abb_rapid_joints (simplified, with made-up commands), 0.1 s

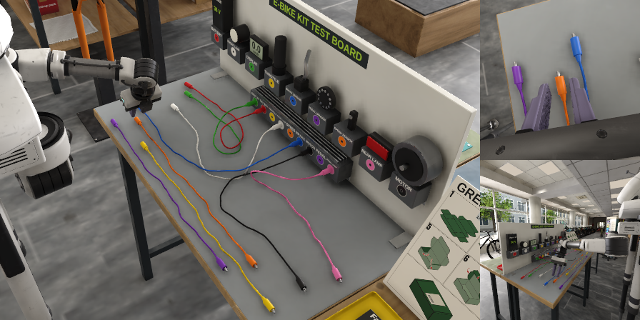R joints -93 100 95 121 -70 -94 -119, 588 335 51, 0 49 -87, 100 0 0, 25. Torso joints 603. Base. Camera 141 -952 1036, 40 63 -67, 84 -54 0
MoveAbsJ [-93.1,100.4,95.5,121.2,-70.0,-93.9,-118.6], v10, fine, tool0;
g_MoveTo 25.1;
Set_torso [602.8];
Set_base [0.0,0.0,0.0];

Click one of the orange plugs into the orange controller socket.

MoveAbsJ [-92.8,100.2,97.3,121.2,-68.5,-93.2,-119.3], v80, fine, tool0;
